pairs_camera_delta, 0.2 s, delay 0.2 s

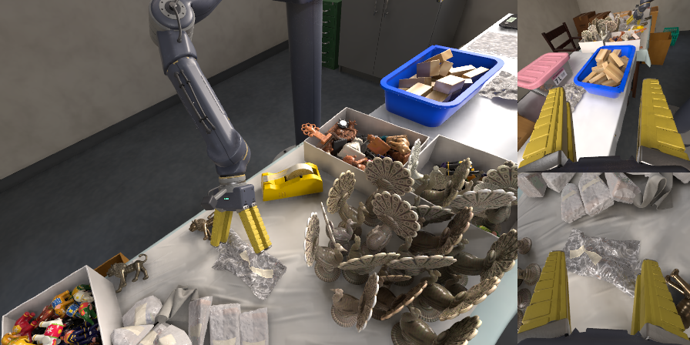R -45 184 644, 11 99 7, -81 5 59, 110. L 755 -659 980, -38 87 -32, -85 -18 49, 110. Camera 613, -15 -68 -71

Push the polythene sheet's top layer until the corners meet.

R: position x=-4 y=-13 z=-25 rotation rx=-0.2 ry=-0.3 rz=-0.4 grip=+1 | L: position x=+0 y=+0 z=+0 grip=+1
